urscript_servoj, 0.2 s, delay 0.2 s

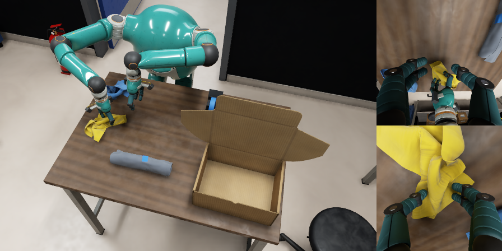R joints 123 59 -85 96 -79 85 10, 540 -130 17, 0 -1 -100, -61 -79 0, 48, tips 0 -33 145, 12 32 147, -12 33 147. L joints 144 50 -89 89 -64 86 68, 516 22 158, 6 -8 -100, 100 0 6, 47, tips 0 33 145, 12 -31 147, -12 -32 147. Torso joints 351. Base. Camera 1321 470 1184, -58 -15 -80, -25 97 1
servoj([2.1397, 1.0368, -1.4824, 1.6701, -1.3791, 1.4757, 0.1730]) # right
rq_move(158) # right
set_thumb([0.000, -0.033, 0.145]) # right
set_index([0.012, 0.032, 0.147]) # right
set_middle([-0.012, 0.033, 0.147]) # right
servoj([2.5163, 0.8751, -1.5513, 1.5539, -1.1154, 1.4967, 1.1911]) # left
rq_move(160) # left
set_thumb([0.000, 0.033, 0.145]) # left
set_index([0.012, -0.031, 0.147]) # left
set_middle([-0.012, -0.032, 0.147]) # left
set_torso([0.351])
set_base([0.000, 0.000, 0.0000])

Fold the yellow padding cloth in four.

servoj([2.1352, 1.0362, -1.4847, 1.6715, -1.3797, 1.4749, 0.1737]) # right
rq_move(153) # right
set_thumb([0.000, -0.035, 0.146]) # right
set_index([0.012, 0.033, 0.146]) # right
set_middle([-0.012, 0.032, 0.147]) # right
servoj([2.5163, 0.8740, -1.5512, 1.5509, -1.1150, 1.4979, 1.1894]) # left
rq_move(159) # left
set_thumb([0.000, 0.033, 0.146]) # left
set_middle([-0.012, -0.031, 0.147]) # left
set_base([0.000, 0.000, 0.0001])
